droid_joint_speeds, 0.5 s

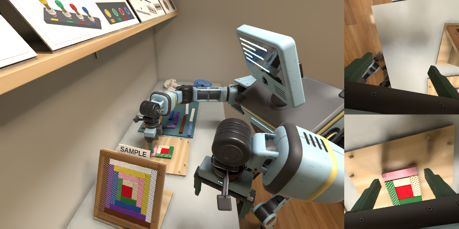R joints 123 34 -76 75 -95 101 72, 632 -243 60, 0 0 -100, -54 -84 0, 86. L joints 159 31 -106 77 -63 99 80, 580 210 226, 0 -1 -100, 60 -80 0, 110. Torso joints 260. Base. Camera 779 404 666, -30 -78 -55, -92 38 -3

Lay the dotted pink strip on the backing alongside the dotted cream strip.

[0.04, 0.44, 0.08, 0.20, 0.05, 0.12, -0.17, 0.00, 0.00, 0.00, 0.00, 0.00, 0.00, 0.00, 0.00, 0.00, 0.000, 0.000, 0.000, 0.000]
